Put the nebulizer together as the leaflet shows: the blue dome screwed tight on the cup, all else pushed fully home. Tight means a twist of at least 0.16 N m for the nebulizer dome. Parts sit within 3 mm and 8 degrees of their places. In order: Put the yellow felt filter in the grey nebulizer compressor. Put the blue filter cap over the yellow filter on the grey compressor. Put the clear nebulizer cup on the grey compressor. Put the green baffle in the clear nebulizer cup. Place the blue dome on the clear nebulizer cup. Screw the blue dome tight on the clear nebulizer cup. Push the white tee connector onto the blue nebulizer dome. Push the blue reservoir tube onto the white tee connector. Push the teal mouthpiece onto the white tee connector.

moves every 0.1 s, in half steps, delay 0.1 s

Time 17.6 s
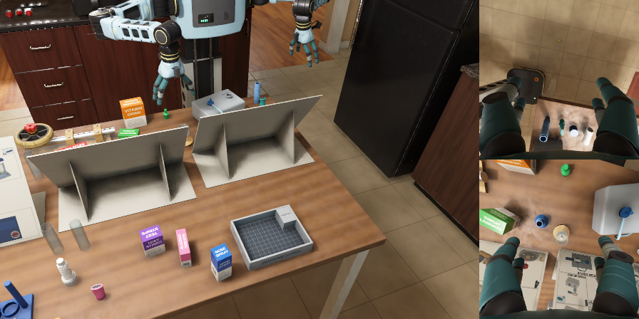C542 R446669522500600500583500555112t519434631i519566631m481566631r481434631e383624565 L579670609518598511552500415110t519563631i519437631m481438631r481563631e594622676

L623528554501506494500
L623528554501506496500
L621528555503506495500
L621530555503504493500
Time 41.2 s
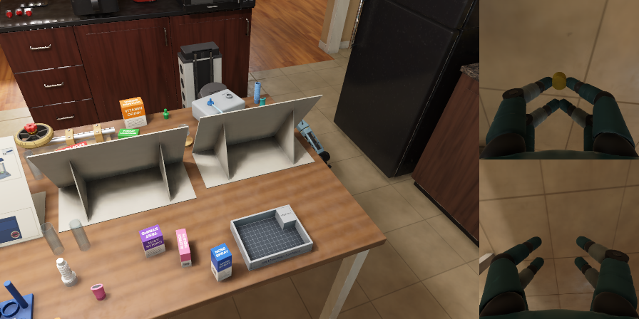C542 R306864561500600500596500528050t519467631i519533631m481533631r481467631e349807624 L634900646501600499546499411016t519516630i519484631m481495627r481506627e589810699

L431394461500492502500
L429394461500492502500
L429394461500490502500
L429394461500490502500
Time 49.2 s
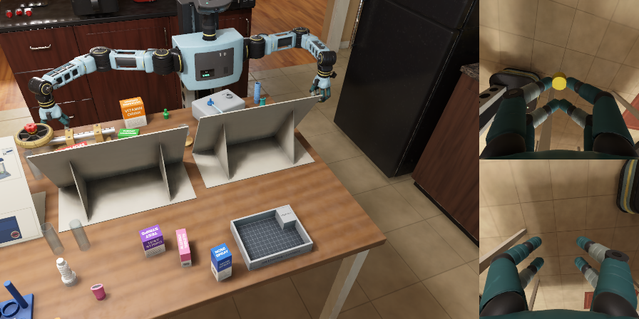C542 R306740561500600500596500528050t519467631i519533631m481533631r481467631e349685624 L607734631500600499556499417016t519516630i519484631m481495627r481506627e586686704

R500438500e500440500 L500440500e500440500
R500438500e500440500 L500440500e500438498
R500438502e500438500 L500438500e500438498
R500440502e500440502 L500440502e500440500
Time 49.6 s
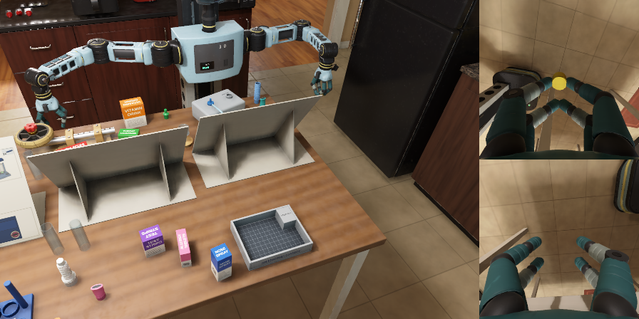C542 R306730561500600500596500528050t519467631i519533631m481533631r481467631e349675624 L606725630500600499556499417016t519516630i519484631m481495627r481506627e586676704

R500440502e500440502 L500440502e500440500
R500438500e500440500 L500440502e500440500
R500440500e500440500 L502442502e500438500
R500440500e500440500 L502442502e500438500
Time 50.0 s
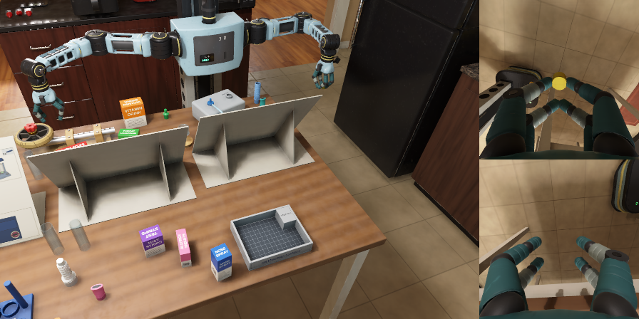C542 R306721561500600500596500528050t519467631i519533631m481533631r481467631e349665624 L607715630500600499556499417016t519516630i519484631m481495627r481506627e586667704

R500440502e500438502 L500440502e500438500
R500438502e500438502 L500438500e500438500
R500438502e500438502 L500438500e500438498
R500434502e500438500 L500436500e502438498
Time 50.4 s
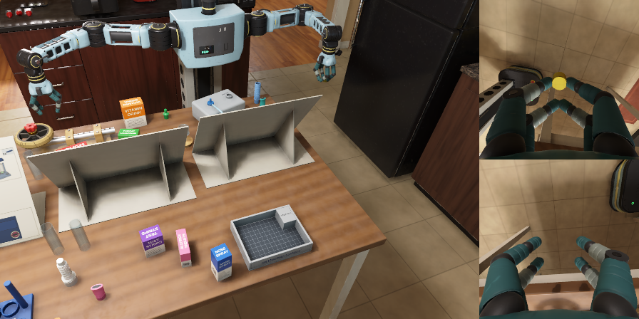C542 R306711561500600500596500528050t519467631i519533631m481533631r481467631e349656624 L607705630500600499556499417016t519516630i519484631m481495627r481506627e586657704

R500436502e500438500 L500438502e500438500
R500436500e500438500 L500436502e500438500
R500440500e500438500 L500440502e500438500
R500436500e500438500 L500438502e500438500
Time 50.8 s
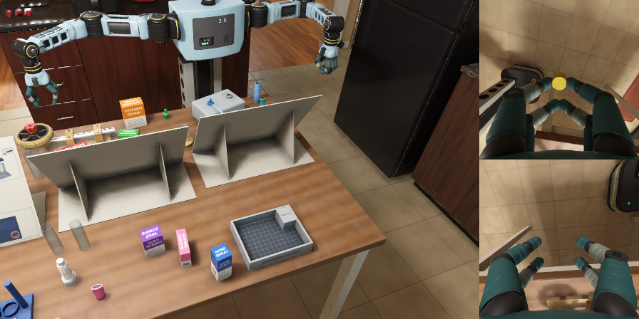C542 R306701561500600500596500528050t519467631i519533631m481533631r481467631e349646624 L607695630500600499556499417016t519516630i519484631m481495627r481506627e586647704

R502438502e500438502 L500440502e500438500
R502438502e500438502 L500438502e500438500
R500438502e500438502 L500438502e500438498
R500438502e500438500 L500438500e502438498
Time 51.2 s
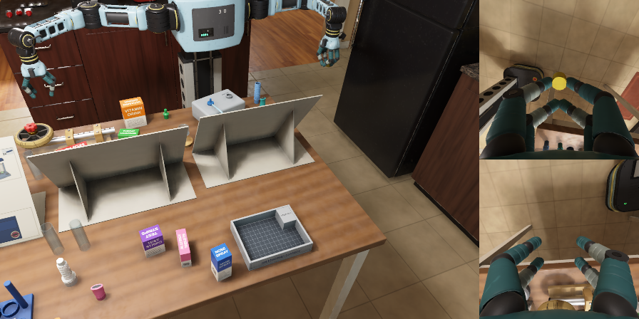C542 R306691561500600500596500528050t519467631i519533631m481533631r481467631e349636624 L607685631500600499556499417016t519516630i519484631m481495627r481506627e586637704

R500440502e500438500 L500442500e500438498
R500446502e500442500 L500448500e500440500
R500454502e500448500 L500456502e500444500
R500464502e500458500 L500466502e500456500
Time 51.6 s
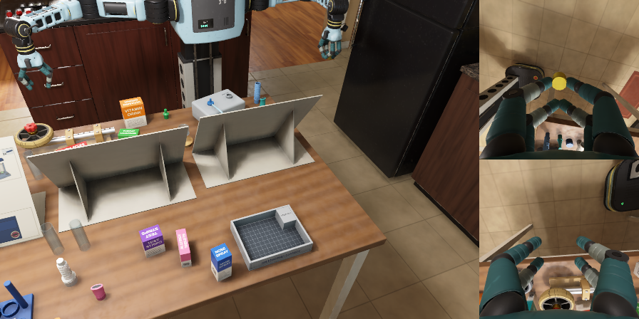C542 R306682561500600500596500528050t519467631i519533631m481533631r481467631e349626624 L606677630500600499556499417016t519516630i519484631m481495627r481506627e586627704

R500474500e500472500 L500474502e500470500
Re500486498
hold
hold
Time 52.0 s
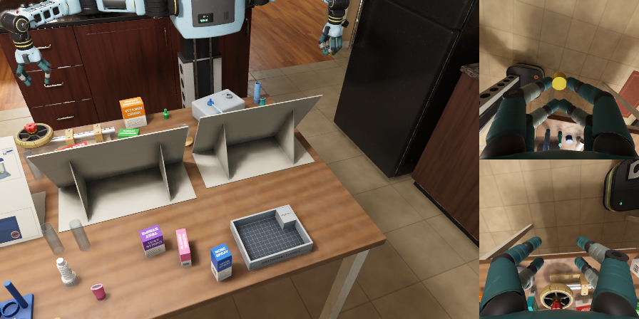C542 R306679561500600500596500528050t519467631i519533631m481533631r481467631e349623624 L606674630500600499556499417016t519516630i519484631m481495627r481506627e586623704

hold
L477498488
L450500474
L415500456
L395502444
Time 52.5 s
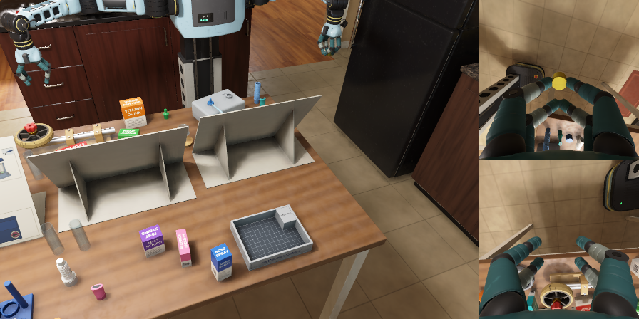C542 R306679561500600500596500528050t519467631i519533631m481533631r481467631e349623624 L602674628500600499556499417016t519516630i519484631m481495627r481506627e587623703

L383502436
L379504435
L377504435
L377504435
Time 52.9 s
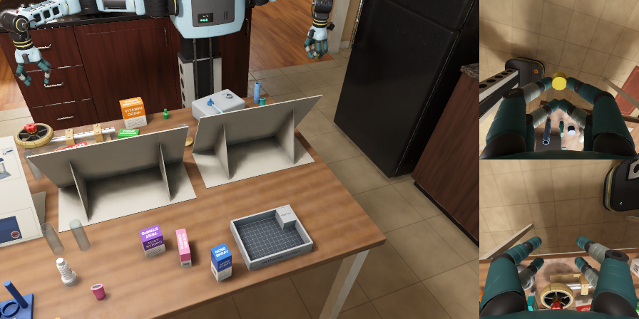C542 R306679560500600500596500528050t519467631i519533631m481533631r481467631e349623624 L584674618501600499556499417016t519516630i519484631m481495627r481506627e591623692

L377504435
L375506436
L377506435e511502373
L377506435500500500500e501498367
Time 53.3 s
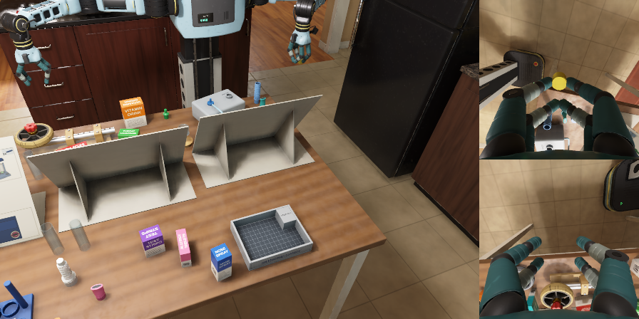C542 R306679560500600500596500528050t519467631i519533631m481533631r481467631e349623624 L564675607501600500556499417016t519516630i519484631m481495627r481506627e594625675

L377506435
L377506435
L376506433
L377508435
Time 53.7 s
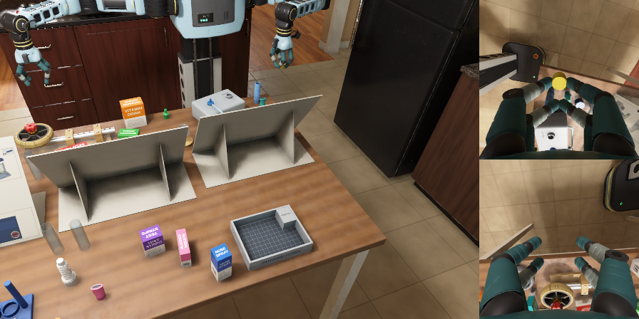C542 R306679560500600500596500528050t519467631i519533631m481533631r481467631e349623624 L544676596502600500556499417016t519516630i519484631m481495627r481506627e592624652

L377510435
L377510435t500489496i500521490e434502377
L377510435
L377512435
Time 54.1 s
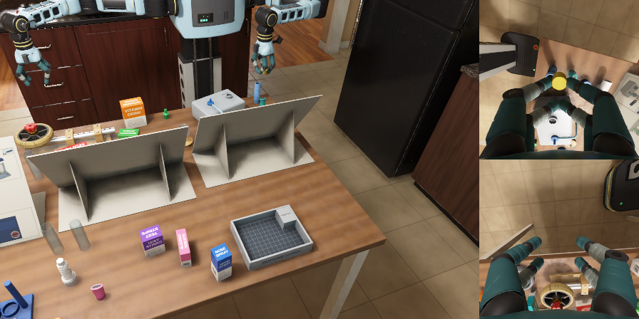C542 R306679560500600500596500528050t519467631i519533631m481533631r481467631e349623624 L524678585501600500556500417016t519516630i519484631m481495627r481506627e581625631

L377514435
L377516435
L379520435
L383524438
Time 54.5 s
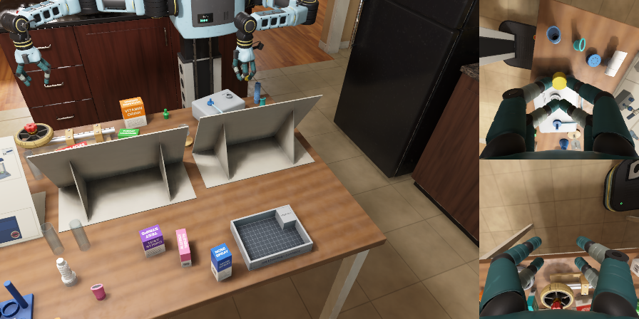C542 R306679560500600500596500528050t519467631i519533631m481533631r481467631e349623624 L504680575501600501556500417016t519516630i519484630m481495627r481506627e565626615

L404530450
L432530465
L461522481
hold
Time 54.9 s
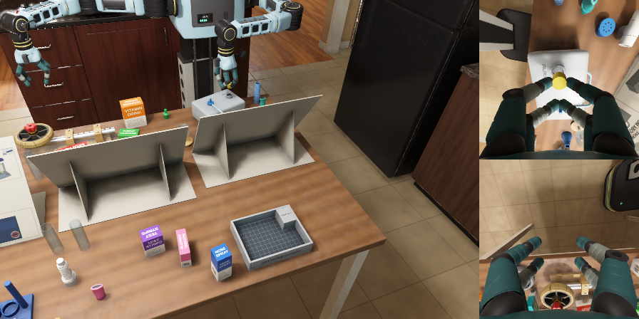C542 R306679560500600500596500528050t519467631i519533631m481533631r481467631e349623624 L489685567501600501556500417016t519516630i519484630m481495627r481506627e552629608

hold
hold
hold
hold
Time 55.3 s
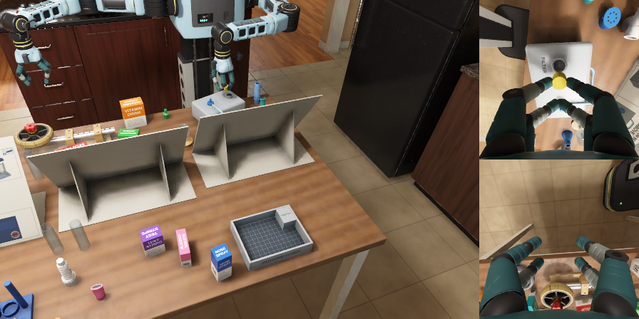C542 R306679560500600500596500528050t519467631i519533631m481533631r481467631e349623624 L488686566501600500556499417016t519516630i519484630m481495627r481506627e552629608

hold
hold
L503498504
hold
L503498504
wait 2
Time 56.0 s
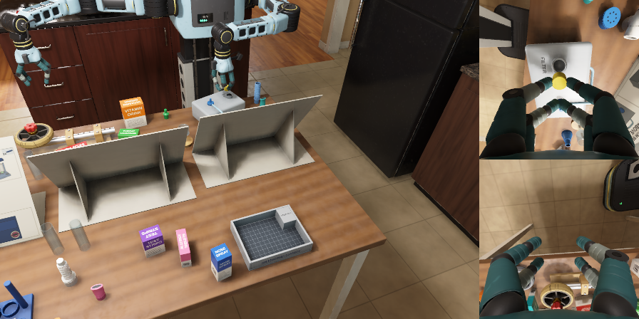C542 R306679560500600500596500528050t519467631i519533631m481533631r481467631e349623624 L488685566501600500556499417016t519516630i519484630m481495627r481506627e552629608

L510514510500500498500
L517530515499500496500
L518536517499500496500
L513530514499500496500
L508520509
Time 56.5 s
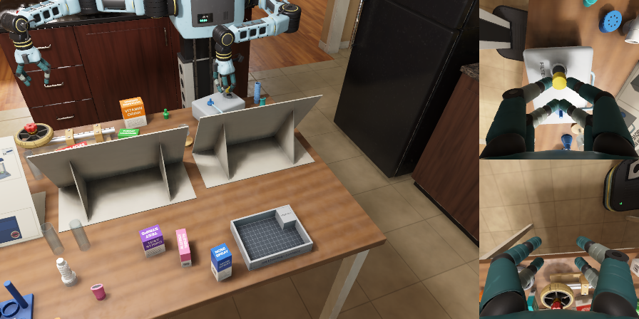C542 R306679560500600500596500528050t519467631i519533631m481533631r481467631e349623624 L490690568502600499556498417016t519516630i519484630m481495627r481506627e554631609

hold
hold
hold
hold
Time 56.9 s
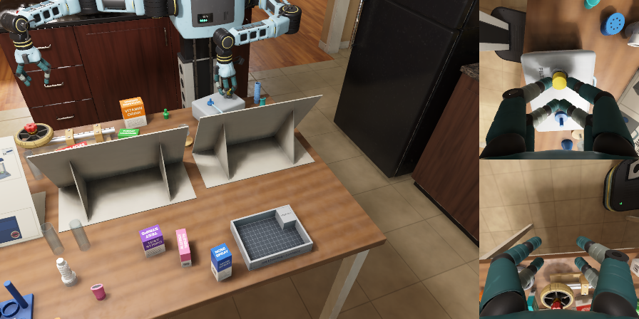C542 R306679560500600500596500528050t519467631i519533631m481533631r481467631e349623624 L490692568503600499556497417016t519516630i519484630m481495627r481506627e554631609

L500502502
L500508502500500502500
L500512502
L500514502
L500514502
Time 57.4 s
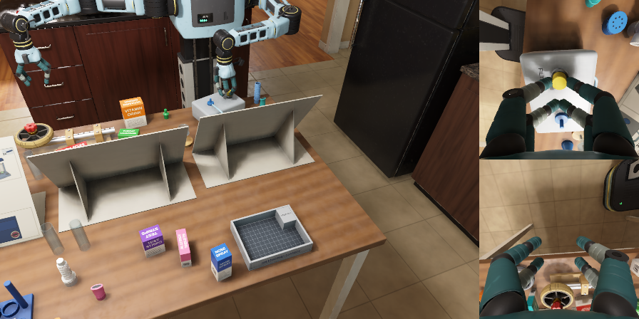C542 R306679560500600500596500528050t519467631i519533631m481533631r481467631e349623624 L490693568503600500556498417016t519516630i519484630m481495627r481506627e554632609

L501514504
hold
hold
hold
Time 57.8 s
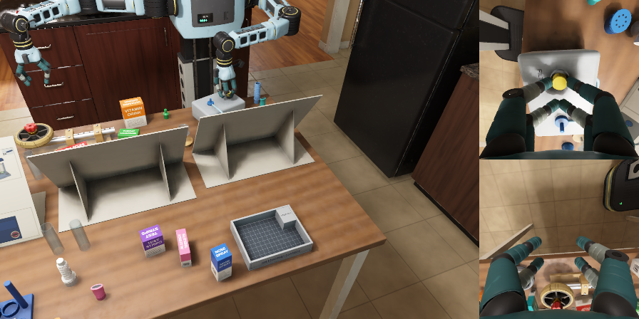C542 R306679560500600500596500528050t519467631i519533631m481533631r481467631e349623624 L490695568503600499556498417016t519517630i519485630m481495627r481506627e554633609

Lt500494498i500510496m500504498r500496498
Lt500499500i500499500m500499500r500499500
Lt500502500i500498500m500498500r500502500
Lt500504500i500496500m500496500r500504500
Lt500508500i500492500m500489501r500511501
Lt500509501i500491501m500486503r500513503
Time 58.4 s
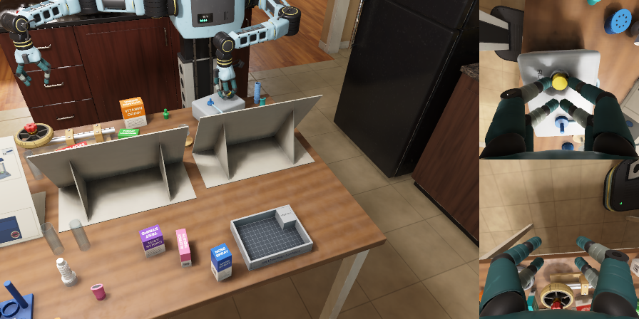C542 R306679560500600500596500528050t519467631i519533631m481533631r481467631e349623624 L490695568503600500556498417025t519521631i519480630m481490627r481511628e554633609

Lt500507500i500494500m500487503r500512503
Lt500501500i500498500m500491502r500509502
hold
Lt500498500m500497501r500503501
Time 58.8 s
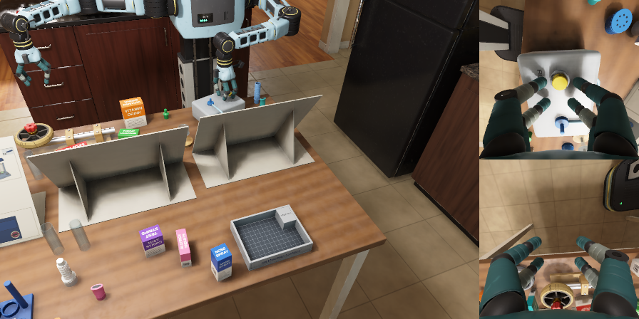C542 R306679560500600500596500528050t519467631i519533631m481533631r481467631e349623624 L490695568503600500556498417035t519526631i519475631m481477630r481523630e554633609

Lm500498501r500502501
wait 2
L500476502t500508500i500492500m500492500r500508500
L500454502500498500500m500492500r500508500
L504438501500486500500
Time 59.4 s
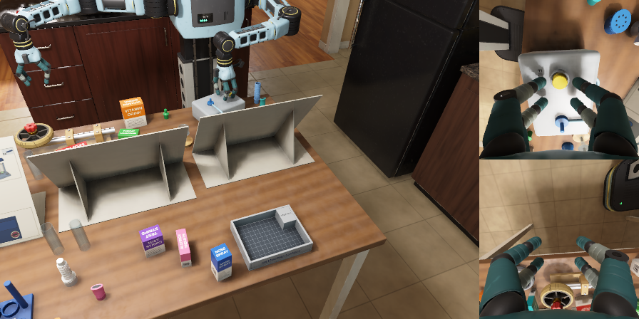C542 R306679560500600500596500528050t519467631i519533631m481533631r481467631e349623624 L490692568503600499557498418045t519531631i519470631m481471631r481529631e554632609

L511436502500474500500t500502500
L526442499498460500500
L542450496498454502500
L557464490498450502500
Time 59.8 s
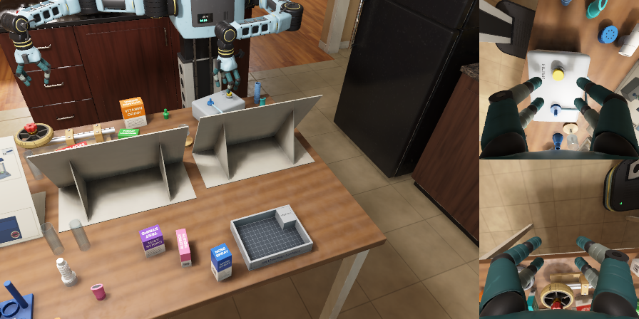C542 R306679560500600500596500528050t519467631i519533631m481533631r481467631e349623624 L493683567502600499570498429050t519533631i519467631m481468631r481532631e557627610

L567480488500450502500
L573496487500448500500
L575508487500448500500
L573518489500448500500
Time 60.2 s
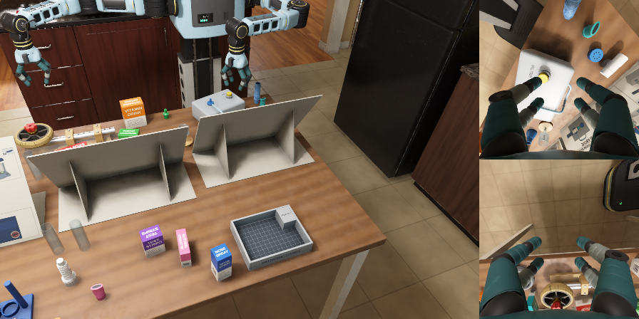C542 R306679560500600500596500528050t519467631i519533631m481533631r481467631e349623624 L504681565501600499588498452050t519533631i519467631m481468631r481533631e563627614

L571524490500450500500
L567532490500450500500
L565536489498448500500
L563540489498448500500
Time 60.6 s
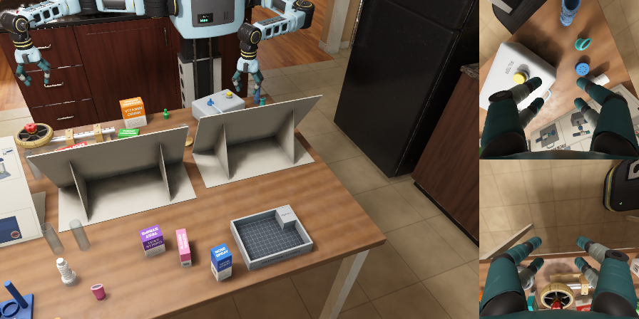C542 R306679560500600500596500528050t519467631i519533631m481533631r481467631e349623624 L515686563501600500598499479050t519533631i519467631m481468631r481533631e568629618

L561544490498448500500
L556550493500450502500
L552556494500450502500
L542562496500450502500
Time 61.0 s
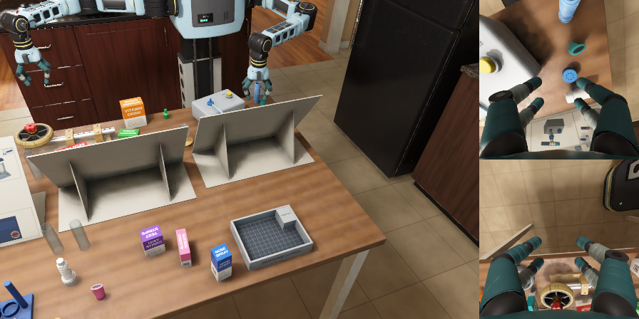C542 R306679560500600500596500528050t519467631i519533631m481533631r481467631e349623624 L524693561500600500600500507050t519533631i519467631m481468631r481533631e572633621

L536564495498450500500
L524560497498454500500
L515550501498462500500
L507532503500476500500
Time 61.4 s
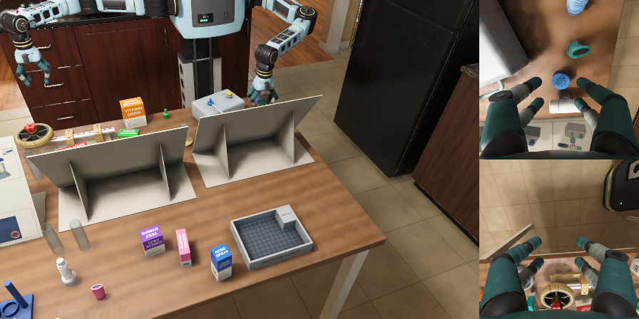C542 R306679560500600500596500528050t519467631i519533631m481533631r481467631e349623624 L529703560500600500594500533050t519533631i519467631m481468631r481533631e572637623

L505516503
L502506502
hold
hold
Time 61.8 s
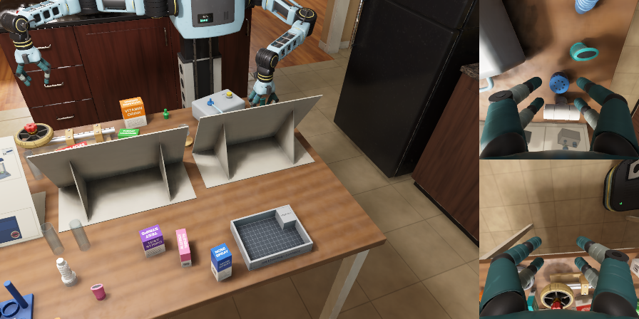C542 R306679560500600500596500528050t519467631i519533631m481533631r481467631e349623624 L529706560500600500593500538050t519533631i519467631m481468631r481533631e572638623

hold
L501516504498500500500t500495500i500505500m500505500r500495500
L501532504
L501546504t500495500m500505500r500495500
L500548502t500499500i500501500m500501500r500499500
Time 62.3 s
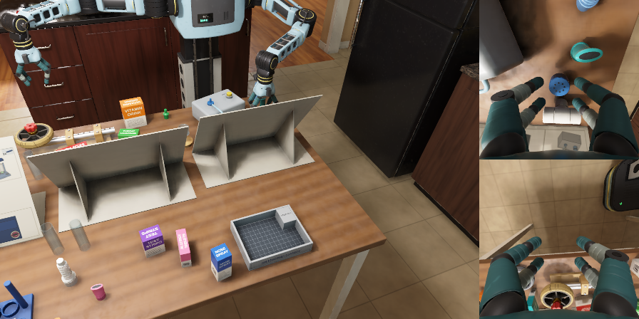C542 R306679560500600500596500528050t519467631i519533631m481533631r481467631e349623624 L529710560500600500593500538041t519528631i519471631m481472631r481529631e572640623

L498536502t500494499i500508499m500509498r500491498
L500520502498500498500t500498500i500503500m500502500r500498500
Lt500495499i500507499m500508498r500492498
Lt500501501i500499501m500498501r500502501
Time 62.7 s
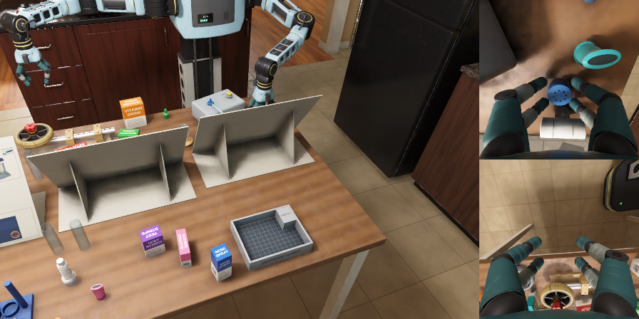C542 R306679560500600500596500528050t519467631i519533631m481533631r481467631e349623624 L529714560500600499593500538033t519525631i519476630m481476630r481524630e571642623

hold
hold
Lt500495500i500505500m500504500r500496500
Li500505500m500505500
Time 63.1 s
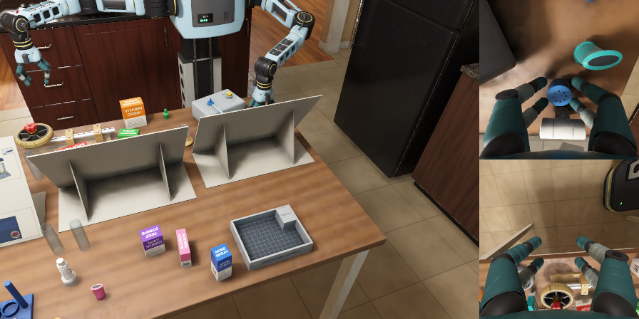C542 R306679560500600500596500528050t519467631i519533631m481533631r481467631e349623624 L529714560500600499593500538033t519525631i519475631m481475631r481525631e571642623

Lt500494500i500505500m500505500r500495500
Lt500495500i500505500m500505500r500495500
Lt500495500i500505500m500505500r500495500
Lt500494500i500505500m500505500r500495500
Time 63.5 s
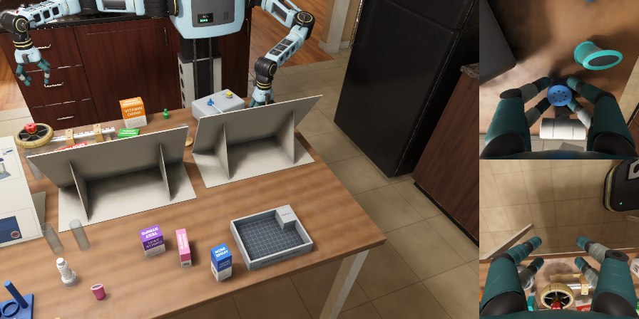C542 R306679560500600500596500528050t519467631i519533631m481533631r481467631e349623624 L529714560500600499593500538019t519517631i519482631m481482631r481518631e571642623

Lt500494500i500505500m500505500r500495500
Lt500498499i500503499m500503499r500497499
Lt500494497i500511496m500511496r500490496
Lt500490495i500518492m500518492r500483492
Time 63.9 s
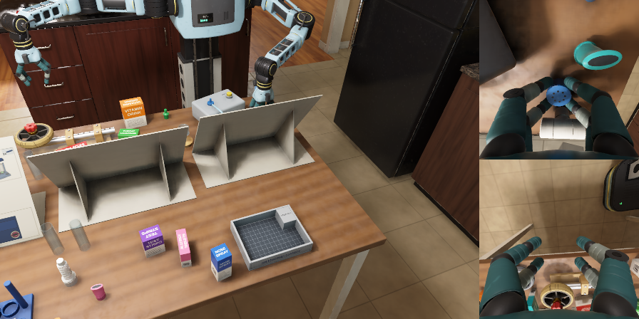C542 R306679560500600500596500528050t519467631i519533631m481533631r481467631e349623624 L529714560500600499593500538014t519515631i519484631m481484631r481516631e571642623

Lt500488494i500519491m500519491r500481491
Lt500489495m500517492r500482492
hold
Lt499491497i500516493m500516493r500483493
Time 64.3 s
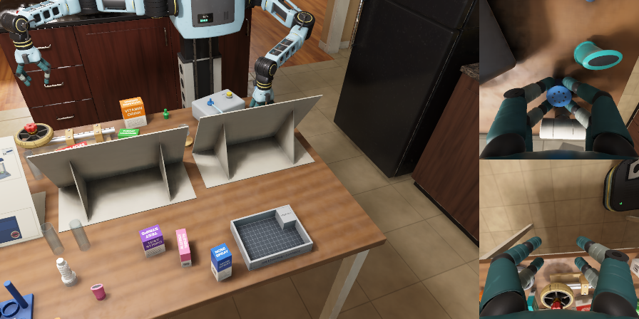C542 R306679560500600500596500528050t519467631i519533631m481533631r481467631e349623624 L529714560500600499593500538010t520512629i519486630m481486630r481515630e571642623

hold
hold
L501478504
L501456504500502500500
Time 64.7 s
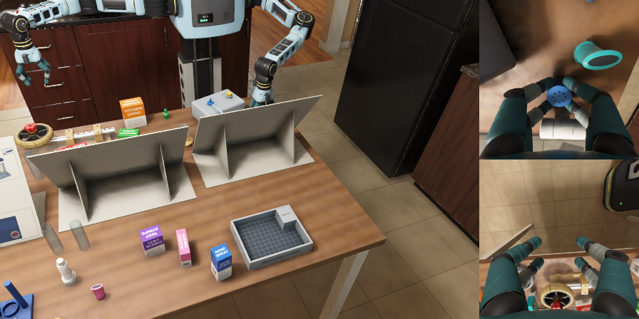C542 R306679560500600500596500528050t519467631i519533631m481533631r481467631e349623624 L529714560500600499593500538010t519513630i519486630m481486630r481515630e571642623

L496424503500510500500e509460496
L489400504500522500500
L471384508500532500500
L449378512502538500500
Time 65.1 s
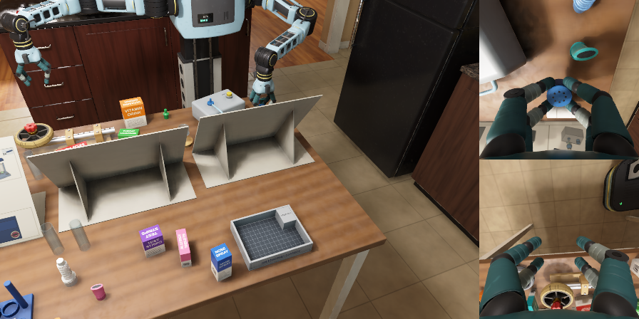C542 R306679560500600500596500528050t519467631i519533631m481533631r481467631e349623624 L527700560500600498596500529010t519513630i519486630m481486630r481515630e573635622

L422392516502540500500
L396410519502542500500
L376440523502542500500
L368464523500542500500
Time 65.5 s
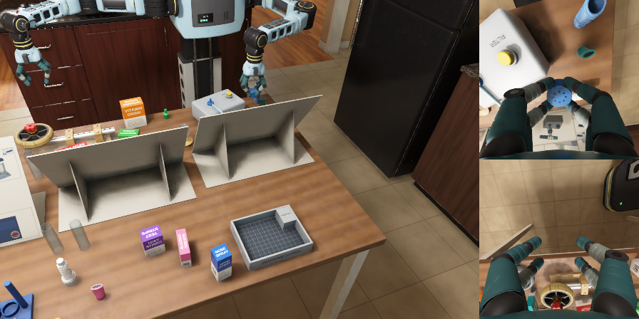C542 R306679560500600500596500528050t519467631i519533631m481533631r481467631e349623624 L513685563500600499600500507010t519513630i519486630m481486630r481515630e567629617

L378486523500538500500
L398498519500532500500
L434504516500520502500
hold
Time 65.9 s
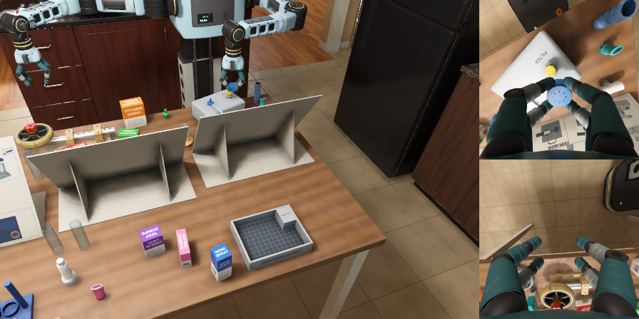C542 R306679560500600500596500528050t519467631i519533631m481533631r481467631e349623624 L495683565501600499599499488010t519513630i519486630m481486630r481515630e557628611

hold
hold
L500498502
hold
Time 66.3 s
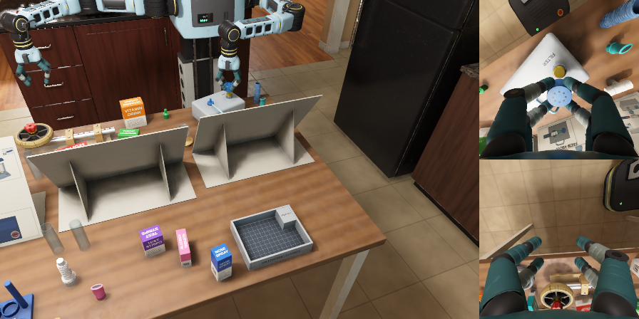C542 R306679560500600500596500528050t519467631i519533631m481533631r481467631e349623624 L494684566500600499599500487010t519513630i519486630m481486630r481515630e557629610

L502506512
L506520527
L507532535i501516493m501516493r501482492
L506534531
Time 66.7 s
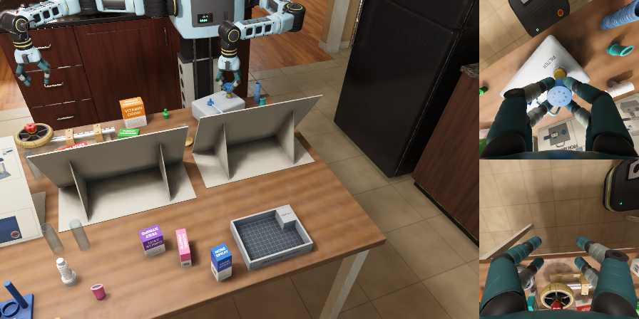C542 R306679560500600500596500528050t519467631i519533631m481533631r481467631e349623624 L494686568500600499599500487010t519513630i519486630m481486630r481515630e558630611

L504532520
L502530510
L501528504i501516493m501516493r501482492
L501526504i501516493m501516493r501482492
